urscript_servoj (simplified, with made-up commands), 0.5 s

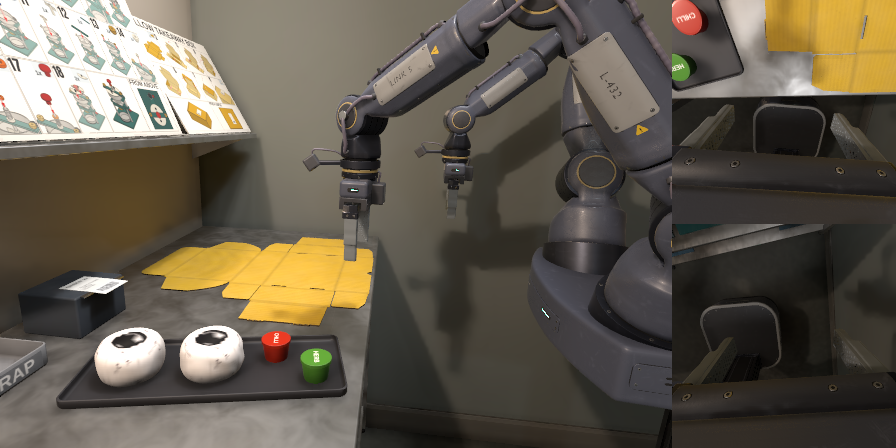R joints 6 6 -4 123 -25 51 6, 335 -294 162, 0 0 -100, 0 -100 0, 110. L joints -21 42 -1 85 -21 61 31, 509 72 156, 0 0 -100, 0 -100 0, 110. Torso joints 487. Base. Camera 386 762 365, 22 -94 -24, -97 -24 3
right: servoj([0.1022, 0.0968, -0.0693, 2.1455, -0.4419, 0.8868, 0.1087])
right: rq_move(0)
left: servoj([-0.3587, 0.7353, -0.0227, 1.4865, -0.3602, 1.0685, 0.5394])
left: rq_move(0)
set_torso([0.487])
set_base([0.000, 0.000, 0.0000])

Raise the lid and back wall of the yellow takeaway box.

right: servoj([0.1037, 0.1024, -0.0700, 2.1393, -0.4398, 0.8889, 0.1051])
left: servoj([-0.3584, 0.7412, -0.0224, 1.4781, -0.3592, 1.0735, 0.5380])
set_base([0.019, -0.012, 0.0113])
